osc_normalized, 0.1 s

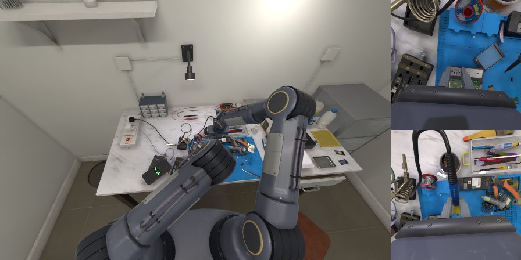R 572 -182 121, 28 1 -96, -2 -100 -1, 16. L 488 -73 33, 29 -1 -96, 1 -100 1, 24. Base. Head -6 50. Camera 50 -10 828, 64 -7 -77, -10 -99 0

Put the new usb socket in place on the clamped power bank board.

[0.000, 0.000, 0.000, 0.000, 0.000, 0.000, 1.00, 0.000, 0.000, 0.000, 0.000, 0.000, 0.000, 0.56, 0.000, 0.000, 0.000, 0.000, 0.000]
